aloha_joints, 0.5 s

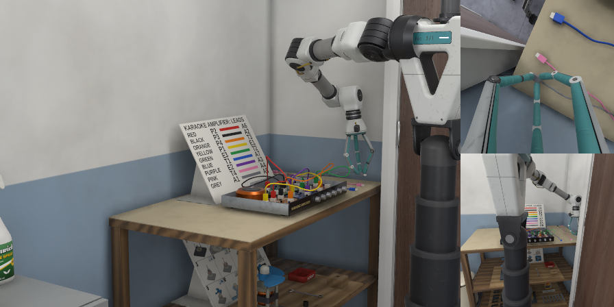R joints 123 97 87 71 -106 -60 -86, -378 -588 890, -5 15 -99, 25 -96 -15, 14, tips 0 -14 198, 11 5 198, -12 6 199. Torso joints 493. Base. Camera 1673 1065 1345, -64 -76 -15, -76 64 0
[2.145, 1.688, 1.516, 1.243, -1.854, -1.054, -1.499, 0.08, 0.000, -0.014, 0.198, 0.011, 0.005, 0.198, -0.012, 0.006, 0.199, 0.493, 0.000, 0.000, 0.000]

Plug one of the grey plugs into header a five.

[2.166, 1.491, 1.525, 1.730, -1.686, -0.970, -1.619, 0.00, 0.000, -0.012, 0.198, 0.006, 0.003, 0.196, -0.004, 0.003, 0.197, 0.493, 0.000, 0.000, 0.000]
